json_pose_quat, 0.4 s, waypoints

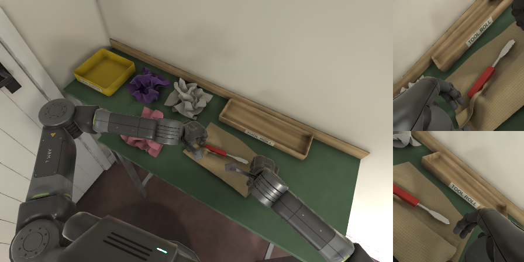R 515 -113 41, 0 5 -100, 100 7 0, 46, tips 15 16 125, 24 77 126, 6 77 125, -10 40 66, -21 39 60. L 522 113 32, 0 0 -100, -97 25 0, 36, tips 15 -22 124, 24 -73 125, 6 -72 125, -10 -40 66, -21 -39 60. Base. Camera 164 -59 775, 47 23 -85, 49 -87 4
{"right": {"position": [0.515, -0.113, 0.041], "rotation": [0.018, -0.683, -0.730, -0.020], "gripper": 0.046, "thumb": [0.015, 0.016, 0.125], "index": [0.024, 0.077, 0.126], "middle": [0.006, 0.077, 0.125], "ring": [-0.010, 0.040, 0.066], "little": [-0.021, 0.039, 0.060]}, "left": {"position": [0.522, 0.113, 0.032], "rotation": [0.002, 0.614, -0.789, 0.001], "gripper": 0.036, "thumb": [0.015, -0.022, 0.124], "index": [0.024, -0.073, 0.125], "middle": [0.006, -0.072, 0.125], "ring": [-0.010, -0.040, 0.066], "little": [-0.021, -0.039, 0.060]}, "base": [0.000, 0.000, 0.000]}

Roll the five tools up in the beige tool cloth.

{"right": {"position": [0.515, -0.113, 0.019], "rotation": [0.017, -0.684, -0.729, -0.020], "thumb": [0.015, 0.017, 0.125], "ring": [-0.010, 0.040, 0.065], "little": [-0.022, 0.039, 0.059]}, "left": {"position": [0.522, 0.113, 0.018], "rotation": [0.001, 0.614, -0.789, 0.001], "thumb": [0.015, -0.021, 0.124], "little": [-0.021, -0.040, 0.059]}}
